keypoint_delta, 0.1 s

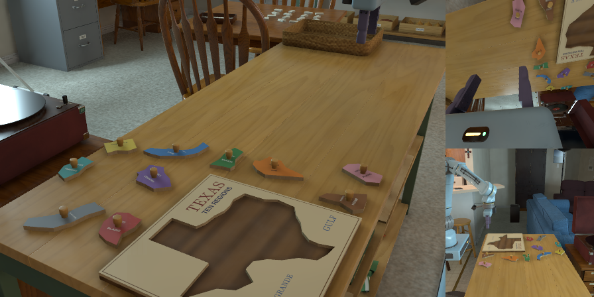R 266 229 891, 0 100 0, -50 0 -87, 72. Base. Camera 530, 0 47 88, 100 0 0

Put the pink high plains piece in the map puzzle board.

R500513499483500464522500534 B500500500
